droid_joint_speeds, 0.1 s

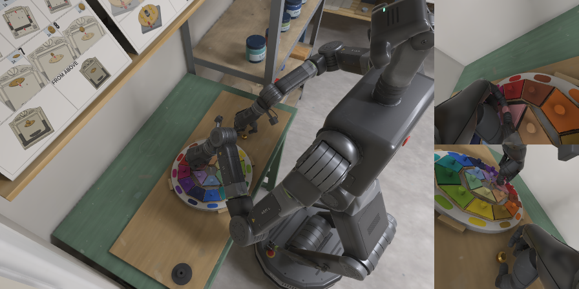R joints 59 25 -89 103 41 -52 33, 396 44 31, 0 0 -100, 59 81 0, 20, tips 17 22 106, 17 71 107, 6 43 74, -10 41 66, -21 39 60. L joints 14 28 -24 115 -2 -101 65, 430 280 49, 0 1 -100, -74 -67 0, 2, tips 18 -34 106, 18 -57 108, 7 -45 63, -10 -43 56, -22 -42 51. Torso joints 386. Base. Camera -84 637 1051, 43 -39 -82, -73 -68 -6

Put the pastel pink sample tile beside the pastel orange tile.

[0.00, 0.00, 0.00, 0.00, 0.00, 0.00, 0.00, 0.79, 0.000, 0.000, 0.000, 0.000, 0.000, 0.000, 0.000, 0.000, 0.000, 0.000, 0.000, 0.000, 0.000, 0.000, 0.000, -0.02, -0.03, 0.00, -0.01, -0.05, -0.04, 0.06, 1.00, 0.000, 0.000, 0.000, 0.000, 0.000, 0.000, 0.000, 0.000, 0.000, 0.000, 0.000, 0.000, 0.000, 0.000, 0.000, 0.000, 0.000, 0.000, 0.00]
